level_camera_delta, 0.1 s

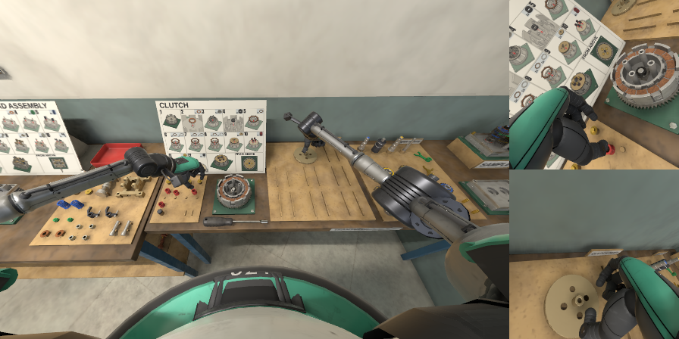R 247 540 555, 1 100 -1, 70 0 72, 22, tips 17 21 106, 17 73 108, 6 43 75, -10 41 65, -21 39 59. L -214 517 356, 0 100 -1, -56 -1 -83, 20, tips 15 -22 125, 15 -71 126, 6 -44 75, -10 -40 66, -21 -39 60. Base. Head -3 51. Camera 595, 0 78 62, 100 0 0

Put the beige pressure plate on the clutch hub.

R500502500500500500501t500500500i500500500m500500500r500501499l500499499 L500500500500500500501t500500500i500500500m500500500r500500500l500500499 B500500500 E500499
